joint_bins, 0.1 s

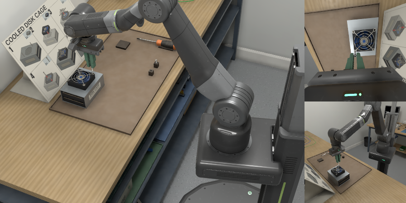R joints 14 44 65 0 70 -88, 614 -206 143, 0 0 -100, 96 -27 0, 8. Torso joints 465. Base. Camera 131 1134 1317, 13 -70 -70, -99 -15 -3

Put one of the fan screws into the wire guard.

128 127 131 128 124 128 13 128 128 128 128
